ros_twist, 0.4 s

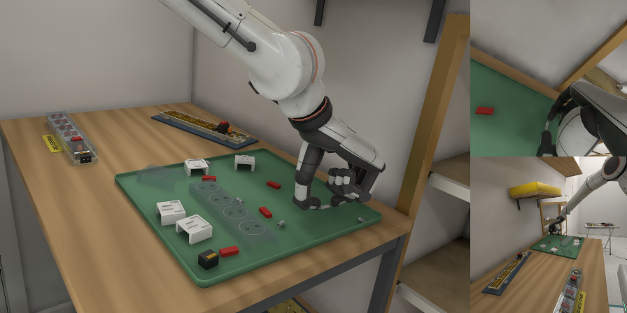R 691 -340 21, -1 1 -100, 99 -17 -1, 11, tips 24 42 155, 25 88 157, 9 61 92, -14 58 83, -30 58 75. Camera 207 -762 365, 51 77 -38, 85 -53 8

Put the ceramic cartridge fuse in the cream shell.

twist: {linear: {x: 0.001, y: -0.001, z: 0.052}, angular: {x: 0.00, y: 0.00, z: 0.00}}
gripper: {position: 0.000}
thumb: {thumb_x: 0.000, thumb_y: 0.000, thumb_z: 0.000}
index: {index_x: 0.000, index_y: 0.000, index_z: 0.000}
middle: {middle_x: 0.000, middle_y: 0.006, middle_z: -0.006}
ring: {ring_x: 0.001, ring_y: 0.004, ring_z: -0.005}
little: {little_x: -0.002, little_y: 0.002, little_z: -0.005}
